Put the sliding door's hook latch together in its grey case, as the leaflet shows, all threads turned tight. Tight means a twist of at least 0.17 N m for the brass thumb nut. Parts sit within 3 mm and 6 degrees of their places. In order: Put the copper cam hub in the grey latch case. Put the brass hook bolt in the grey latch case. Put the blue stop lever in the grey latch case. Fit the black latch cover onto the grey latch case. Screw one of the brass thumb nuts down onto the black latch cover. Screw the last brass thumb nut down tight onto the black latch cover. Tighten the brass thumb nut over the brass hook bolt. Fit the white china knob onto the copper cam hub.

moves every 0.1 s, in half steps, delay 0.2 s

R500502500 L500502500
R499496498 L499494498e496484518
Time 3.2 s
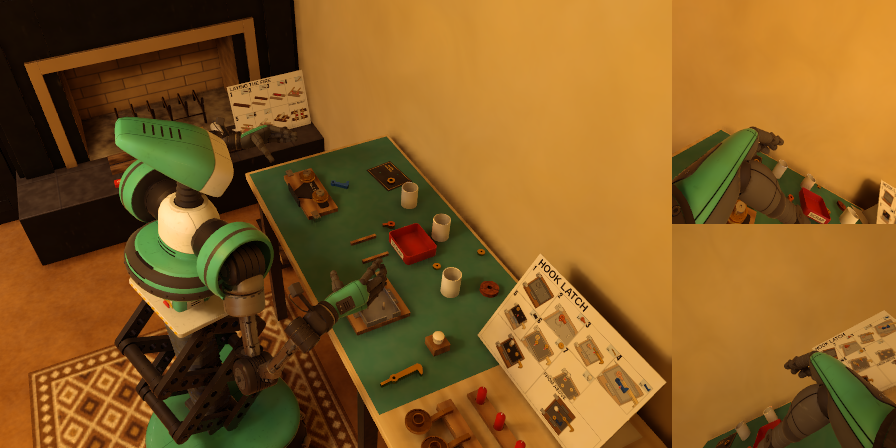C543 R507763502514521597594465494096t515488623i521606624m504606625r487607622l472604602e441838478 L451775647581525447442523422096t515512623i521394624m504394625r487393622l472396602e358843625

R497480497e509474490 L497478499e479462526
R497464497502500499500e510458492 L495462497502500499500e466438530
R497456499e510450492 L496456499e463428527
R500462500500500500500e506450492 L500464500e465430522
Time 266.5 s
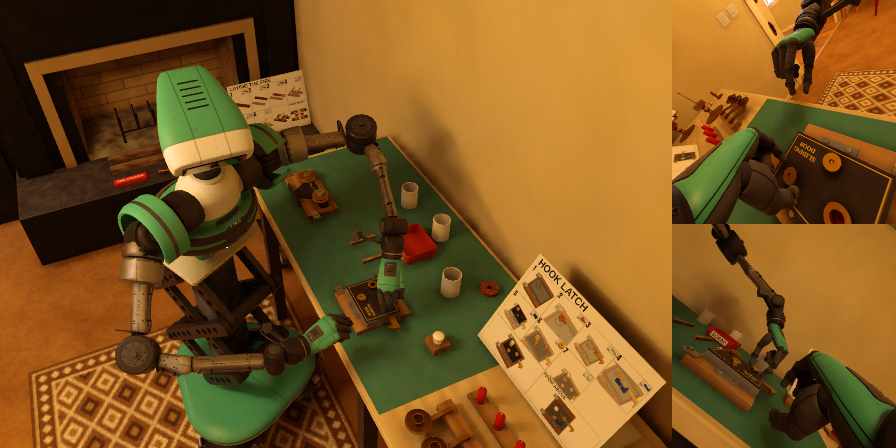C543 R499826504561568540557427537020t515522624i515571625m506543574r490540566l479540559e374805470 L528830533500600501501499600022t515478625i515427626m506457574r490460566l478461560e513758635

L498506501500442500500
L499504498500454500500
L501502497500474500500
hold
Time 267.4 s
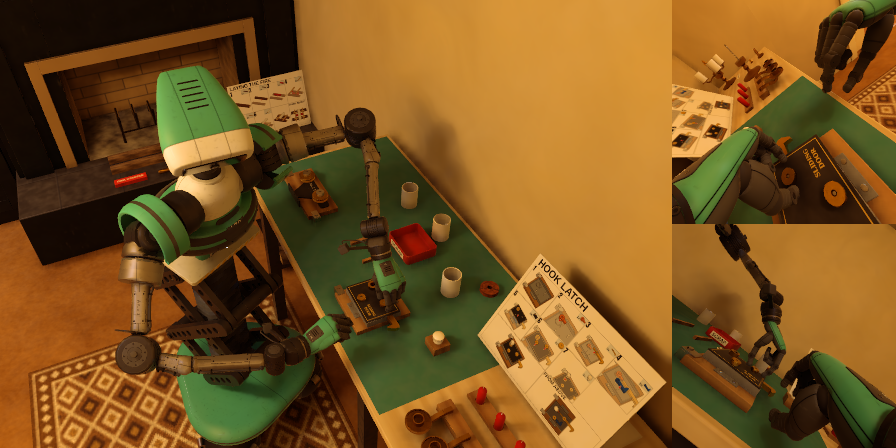C543 R499826504561568540557427537020t515522624i515571625m506543574r490540566l479540559e374805470 L528831533500600500461500592021t515478625i515427626m506457574r490460566l478461560e512755635

L500502500500502500500t500495500i500506500
L500502500500504500500t500500499i500506500
L500502500500506500500t500501500i500506500
L500502500500514500500i501507500
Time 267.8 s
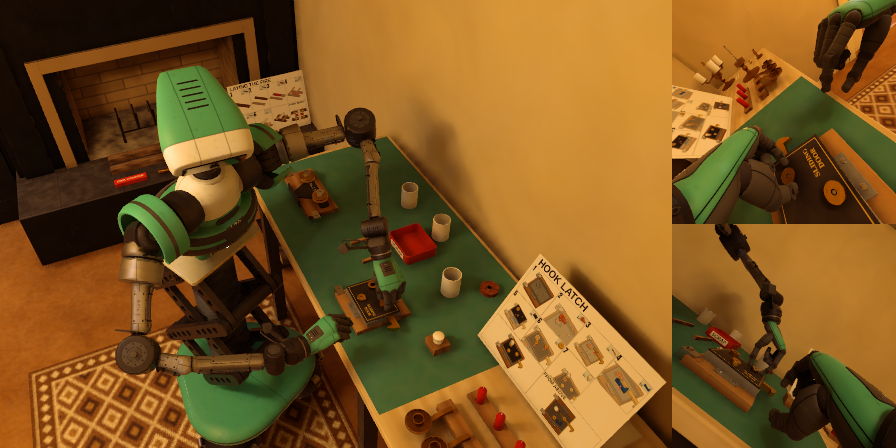C543 R499826504561568540557427537020t515522624i515571625m506543574r490540566l479540559e374805470 L528831533500600500462500593012t515474625i515436626m506457574r490460566l478461560e512755635

L500504500500524500500t500494499i501507498
L500502500500532500500t502480494i504520492m500500498r500500498l501499498e499494503
L498502501500534500500t503467487i506530484m500500497r500500497
L498502501498534501500t503464485i506534481l501500497
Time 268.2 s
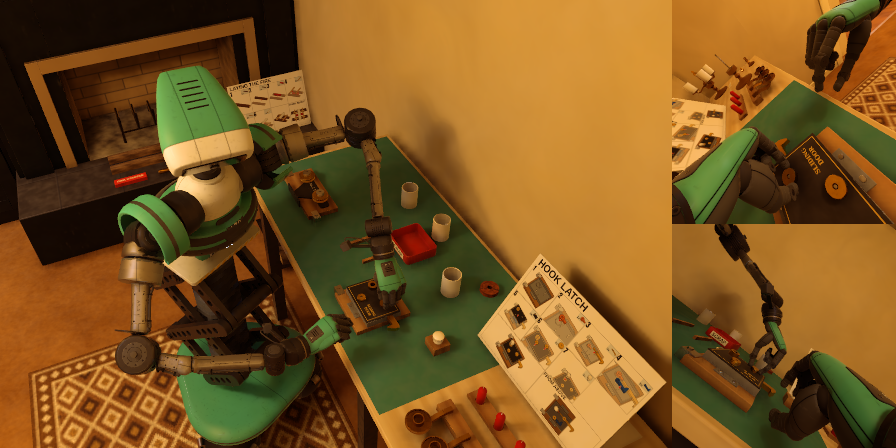C543 R499826504561568540557427537020t515522624i515571625m506543574r490540566l479540559e374805470 L528831533500600501476499597011t516473624i516439626m506457574r490460566l479461560e513755635

L501508502500532500500t502475490i504523488m500500497r500500497l501500497
L501508502500532500500t502474490m500500497r500500497
L501508502500534500500t501473489i505525487m500500497l500500498
L501508502500534500500t500472488i505526486m500500497r500500497l500500498
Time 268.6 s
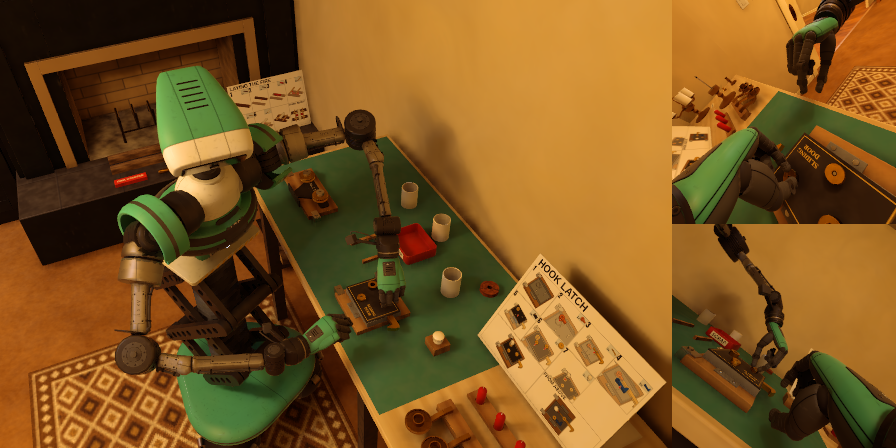C543 R499826504561568540557427537020t515522624i515571625m506543574r490540566l479540559e374806470 L527830533500600500499500600002t519468623i516445624m506456570r490460562l479461556e513757635

L501508502500534500500t500472487m500500497l500500498
L498510501500534500500t499471486i506527484m500500497r500499497l500499498e502508489
L498510501500534500500
L496508501500534500500m500500497r500499498l500499498
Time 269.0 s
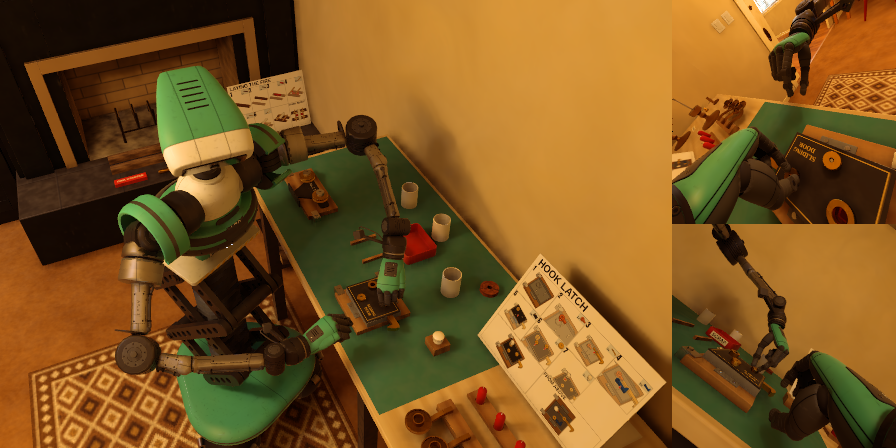C543 R499826504561568540557427537020t515522624i515571625m506543574r490540566l479540559e374805470 L528830533500600500522500598001t523467623i516445624m506456566r490460559l479460554e513761633

L496508501500534500500
L496508501502534499500
L496508501502534499500t494472487m500499498r500499499l500499499
L497508503503536501500
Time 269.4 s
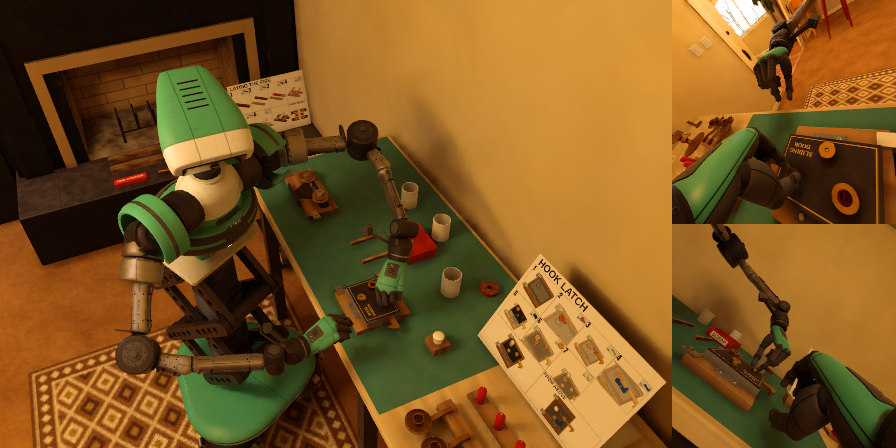C543 R499826504561568540557427537020t515522624i515571625m506543574r490540566l479540559e374805470 L528830533500600499543500590001t527466622i516445624m507456564r490459557l478459552e514764630

L495508504503534501500
L497508503503522501500r499498499
L497508503502510499500
hold
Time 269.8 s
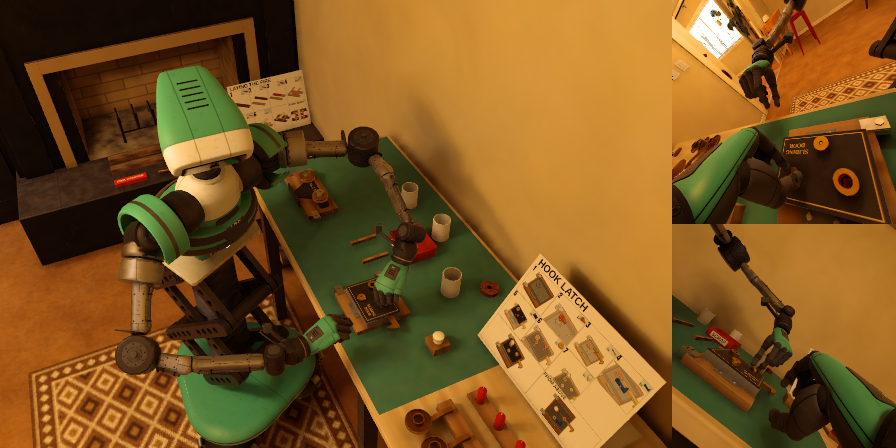C543 R499826504561568540557427537020t515522624i515571625m506543574r490540566l479540559e374805470 L528830533500600500559500581000t529466622i517446623m507455562r490458556l478458551e515766626

hold
Lt493476490i505523488m500500501r500500501
L497506505t490491497i501508496m500500504l500501501
Lt488507501i499489501m500501509r500502505l500501504
L499504504t487513502i498482502m500501507r500503509l501502505
Lt488515502i498480502
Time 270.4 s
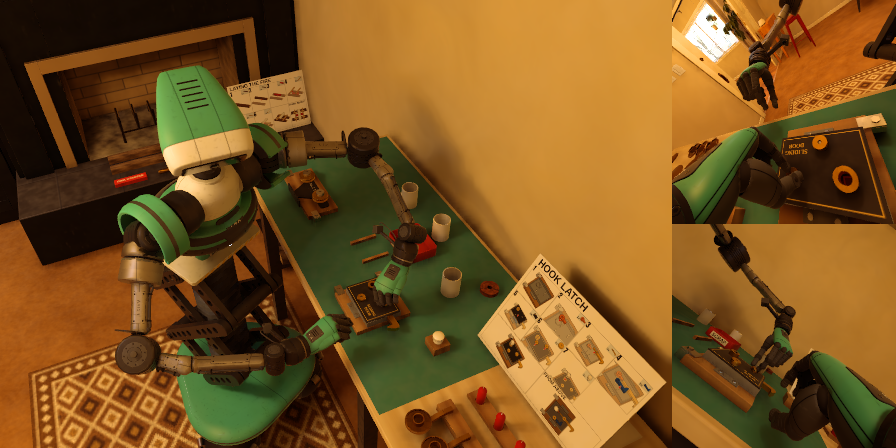C543 R499826504561568540557427537020t515522624i515571625m506543574r490540566l479540559e374805470 L527830533500600499561500580000t529466622i516445623m507455565r490457557l478459551e515766626

L502502499t490513501i499488501m500500502
L500500500t496505500i500497500m500500502r500500502l500500502
Lt499500500m500500504
Lt502498500
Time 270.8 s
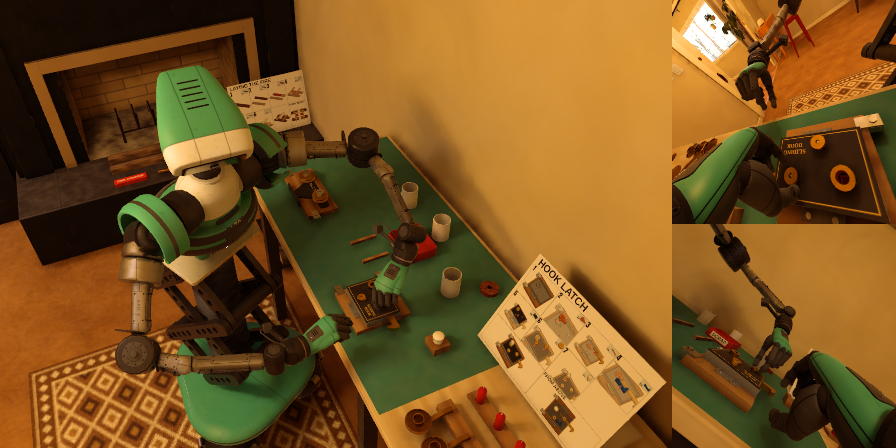C543 R499826504561568540557427537020t515522624i515571625m506543574r490540566l479540559e374805470 L528830533500600500561500579025t514481624i515426625m507456571r490460565l478461556e515766626

Lt502498500l501500502
L500502500
hold
hold
L500502500500476500500e498480520
